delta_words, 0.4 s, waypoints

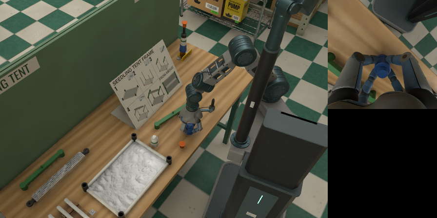R 136 1293 945, 0 100 0, -66 0 -75, 36, tips 0 -27 157, 27 0 157, 0 28 157, -28 0 157. Base. Camera 1336, 0 77 64, 100 0 0

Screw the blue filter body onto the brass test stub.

R right 9 up 55 away 39 ccw 10 close 15t500512495i482500492m500481492r515500493 B500500500
